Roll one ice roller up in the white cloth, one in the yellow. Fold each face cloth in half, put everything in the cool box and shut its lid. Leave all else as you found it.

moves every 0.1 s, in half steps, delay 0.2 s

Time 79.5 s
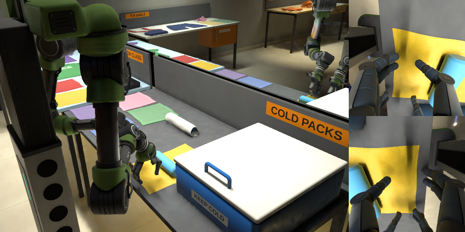C525 R471699530500600501419500441068t500457645i512542647m488542647e456647433 L455699557500600500581500559034t500526646i512475646m488475647e357647566

R498514499498502499500t500512500i500488500m500488500 L500516500
R498516499t500502500i500498500m500498500 L500518500
R498518499t500510498i500492498m500492498 L500520500
R500520500t500502500i500498500m500498500 L498520499
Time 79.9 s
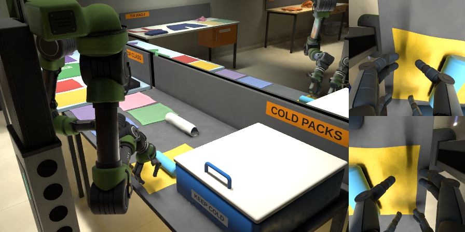C525 R471701530500600501419500441047t500468645i512531647m488532647e456647433 L454701557500600500581500559034t500526646i512475646m488475647e356647567

R500518500t500510498i500492499m500492499 L498520499
R500516500t500500501i500499501m500499501 L498518499498500499500
R498514499t500505499i500496499m500496499 L498514499
Rt500512497i500490498m500490498
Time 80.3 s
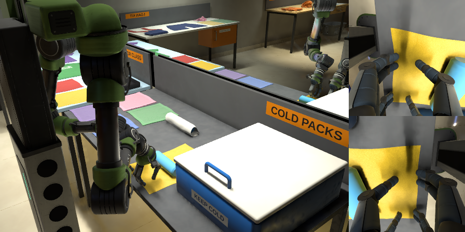C525 R471704530500600500419500442036t500474644i512527646m488527646e456647433 L454704557500600500581500559034t500526646i512475646m488475647e356647567

Rt500498501i500500501m500500501 L499504502
Ri500503501
hold
Rm500503500
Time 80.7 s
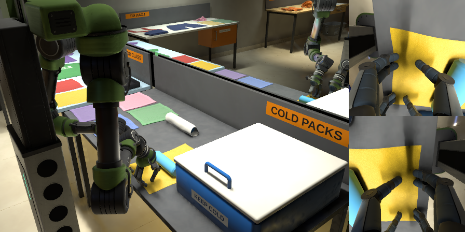C525 R471706530500600500419500442020t500482643i512520645m488520645e456647433 L454706557500600500581500559034t500526646i512475646m488475647e356647566

Ri500501500
R500502500 L498500499
R500504500 L498502499
R500506500 L498504499
R500506500 L500506500
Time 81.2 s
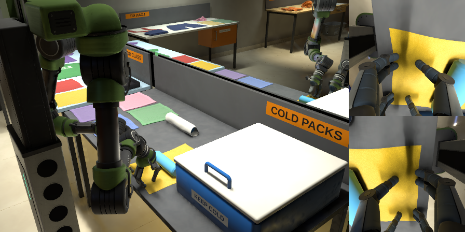C525 R471706530500600500419500442034t500474645i512525647m488525646e456647433 L454706557500600500581500559034t500526646i512475646m488475647e356647566

R500508500 L500508500
L500508500
R500506500
Li500499501
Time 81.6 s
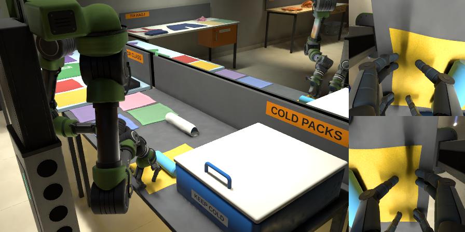C525 R471706530500600500419500442034t500474645i512525646m488525646e456647433 L454706557500600500581500559034t500526646i512475646m488475647e356647566

Rm500500501
Ri500500501
Li500498501
Lm500499501
Rt500504500i500497500m500496500 Lt500495500i500503501m500503501
R502506501t500505500i500495500m500495500 L502506501i500504500m500504500
R505504503 L505506503t500495500m500505500
R507504504t500505500i500496500m500495500 L507504504t500494500i500505500m500505500
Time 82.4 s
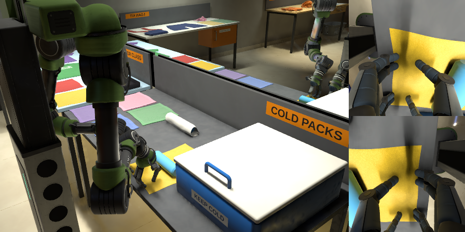C525 R471706530500600500419500442033t500474645i512524646m488524647e456647433 L454706557500600499581500559033t500526646i512476646m488475647e356647566

R507504504t500505500i500496500m500496500 L507504504t500494500m500505500
R507506504t500505500i500496500m500496500 L507504504t500495500i500504500m500504500
R507506504t500505500i500496500m500496500 L506504506t500494499i500504500m500504500
R507504504t500505500i500496500m500496500 L506504506t500494499i500504500m500504500
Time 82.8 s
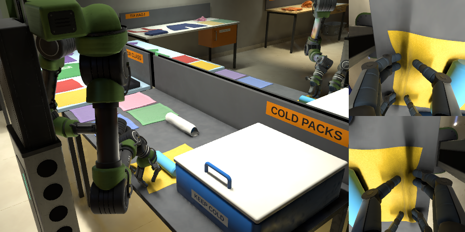C525 R472706530500600500419500442023t500480645i512519646m488519646e456648434 L455706558500600499581500559022t500520646i512481646m488481646e357648566

R507504504t500504500i500496500m500496500 L506504506t500495500i500504501m500504501
R505506503t500504500m500496500 L507506504t500495500i500504500m500504500
R505506503t500504500i500496500m500496500 L507506504t500495500i500504500m500504500
R507506504t500504501m500496501 L507506504t500495500i500504500m500505500
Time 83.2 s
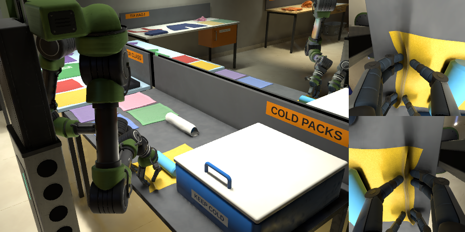C525 R473706531500600500419501442013t500485645i512515646m488514646e455648435 L456707559500600500581500559011t500514645i512485646m488485646e357648565

Rt500504501i500497501m500496501 L504504505t500495500
R506506501t500504501i500497501m500496501 L502504504t500495500i500503501m500504501
R503506499t500505500i500496500m500495500 L501506503t500495500i500504500m500504500
Rt500505500i500495500m500495500 Lt500494500m500505500
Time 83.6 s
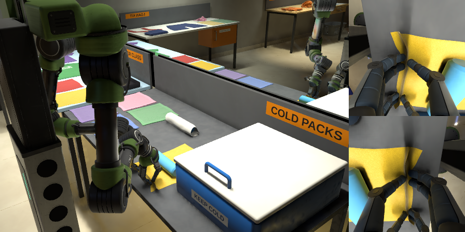C525 R474706532501600500419501442003t500490645i512511646m488509646e454648436 L457707559500600500581500559002t500509645i512490646m488490646e358648564

Rt500506500i500495500m500494500 Lt500499500i500505500m500506500
Rt500501499i500495500m500494499 Lt500499499i500506500m500501499
Ri500494500m500498499
Ri500493499 Li500504499
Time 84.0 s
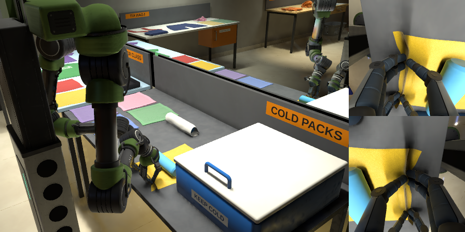C525 R474706532501600501419501442000t500493647i512508647m488507648e454648436 L458706559501600499581500559000t500507647i512490647m488491648e358648564

Rt500508497i500495498m500494498 Lt500488495i500507497m500510497
Rt500518492i500489494m500487494 Lt500479489i500514493m500517493
Rt500526486i500483490m500480490 Lt500472484i500519490m500522490
Rt500527484i500481489m500479489
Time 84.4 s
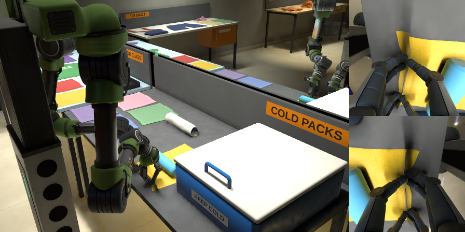C525 R474706532500600500419501442000t500491646i512505647m488506647e454648436 L458706559501600500581500559000t500508646i512494647m488492647e358648564

R499506497 L497506501i500519490
Lt500474484
hold
hold
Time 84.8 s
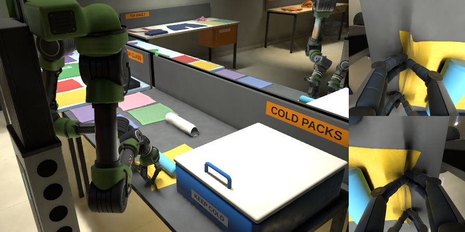C525 R474706532500600501419501442000t500493645i512504646m488505647e454648436 L458706559501600499581500559000t500506646i512494646m488494646e358648564

L497504501
R503500499496500502500 L501500503501500503500
R506492501 L504492505500500504500
R510486504495500504500 L507486507499500506500
R512478507494500506500 L509478508496500507500
R514476508493500507500 L511474509495500509500
R515474509493500507500 L511472512495500509500
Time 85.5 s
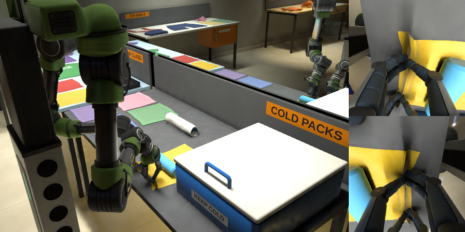C525 R475705533499600499419498442000t500494645i512504646m488504647e454649437 L459705560499600499581502559000t500506645i512494646m488494646e360649563

R519472512492500509500 L515470514494500510500
R520470513492500509500 L517470515494500510500
R522468514491500511500 L518468516493500512500
R524468515490500513500 L519466514492500514500
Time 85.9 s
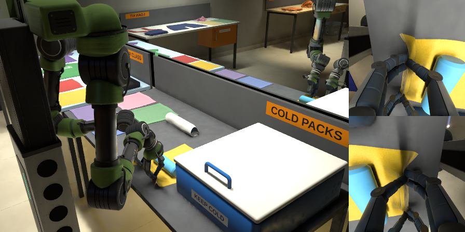C525 R477701535494600495419493442000t500494645i512504646m488504647e452650442 L461701561494600495581507558000t500506645i512494646m488494646e363650561

R526468516489500514500 L521468515491500515500
R527470517489500514500 L522468518489500517500
R531472519489500514500 L525472520489500517500
R530474521489500514500 L527474521489500517500
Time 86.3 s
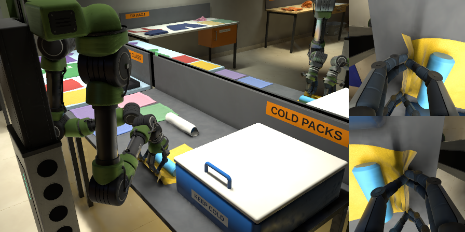C525 R481696537487599490420484442000t500493645i512504646m488504647e451652450 L464696564487599491580516558000t500506645i512494646m488494646e371652558

R532476520488500516500 L528476522489500517500
R534478521488500516500 L530478523489500517500
R534482521488500516500 L532480524489500517500
R536484522488500516500 L534484526488500516500
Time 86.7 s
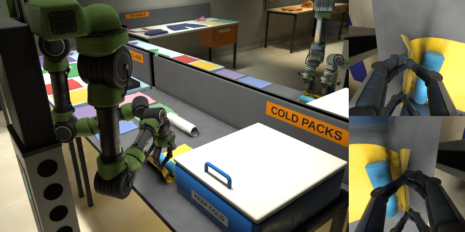C525 R486692541479596484422474444000t500493645i512504646m488504647e453654460 L468692567478596485578527556000t500506645i512494646m488494646e382654557

R536490522488500516500 L535488527488500516500
R537494523488500516500 L535494527488500516500
R539498524488500516500 L538498526489500517500
R539502524489500514500 L538502526491500515500
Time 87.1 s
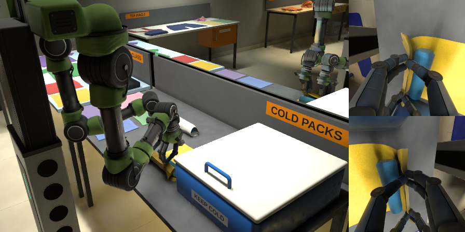C525 R491690544470593478425463446000t500493645i512504646m488504647e457654471 L474690571470593478575537554000t500506645i512494646m488494646e394654559

R538504526489500514500 L538504526492500514500
R536506525490500513500 L536506525493500512500t500475485
R534508526491500511500 L535508524493500512500
R532510524495500509500 L535510524494500510500
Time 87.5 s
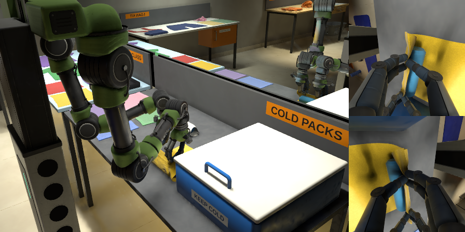C525 R497690549463588472428453448000t500493645i512504646m488504647e463653481 L480690574462589473572546552000t500506645i512494646m488494646e405653561

R530512523495500509500 L533512523495500509500
R528514522496500507500 L530512521494500506500
R528516520496500507500 L526514519494500506500
R524518517495500504500 L524516517
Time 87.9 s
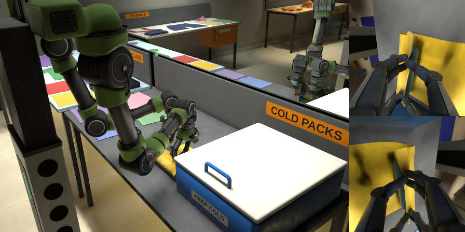C525 R502692553458585469431447450000t500493645i512504646m488504647e468652488 L485692578457585470569552550000t500506645i512494646m488494646e414651564

R521518515497500505500 L521518515497500505500
R518518513 L519518514
R516516512498500503500 L516516512498500503500
R514516508 L513514510498500503500
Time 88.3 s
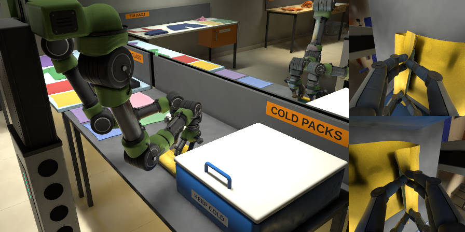C525 R506695556455583467433444451000t500493645i512504646m488504647e472650493 L489694581455583468567556548000t500506645i512494646m488495646e420650566

R510510506499500502500 L509510508
R505506503
hold
hold
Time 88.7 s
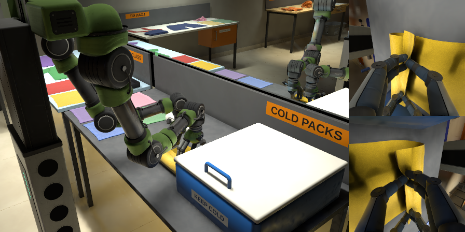C525 R509697557454582466434442452000t500493645i512504646m488504647e474649496 L492697583453582467566558548000t500506645i512494646m488495646e423648568

hold
R500494500t500520488i500487493m500486492 L502494497501498498500t500481489i500514493m500514493
R502488501502502497500t500495499i500510501m500509500 L505488496502498497500t500505499i500491500m500491500
R502484501503502495500t500470502i500532502m500532502 L506486494503498495500t500529502i500465501m500471502
R500484500504502493500t500456501i500539502m500539502 L503484495504500493500t500544501i500458501m500456501
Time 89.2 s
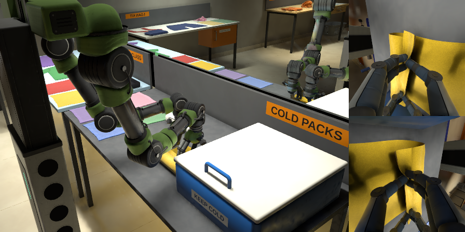C525 R509697557453582466434442452000t500493645i512504646m488504647e475648496 L492697583453582467566557548000t500506645i512494646m488494646e424648568

R498484499505500491500t500460500i500533501m500533501 L500486496505500491500t500540501i500464500m500461500
R499486497506500490500t500477498i500524498m500524498 L499486497506500490500t500524498i500480498m500477498
R498488496507500488500i500513498 L497488498507500488500
R497488498507500488500 L495488497510500487500
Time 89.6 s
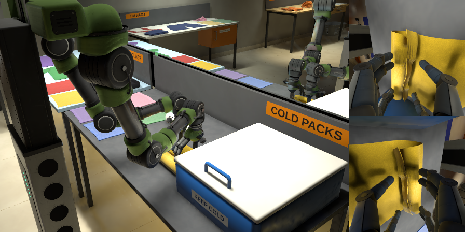C525 R509695558456584468432445451063t500457647i512538648m488537649e474649496 L493695582456584468568554549066t500542647i512458648m488459648e423648567

R495490497510500487500 L495490497511500486500i500499500
R495490497511500486500 L496490495511500486500
R495492497512500484500 L495492497511500486500
R493492496511500483500 L496492495511500486500
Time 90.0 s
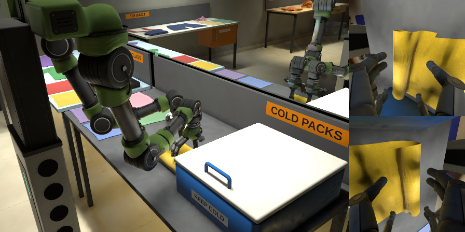C525 R509693557461588472429452449085t500448645i512550647m488550647e472650493 L493693582462588472571547552084t500551645i512450646m488450646e419650566

R495494497512500484500 L493494496512500484500
R495494497512500484500 L495494497512500484500
R495494497512500484500 L493494496511500483500
R493494496511500483500 L495494497511500483500
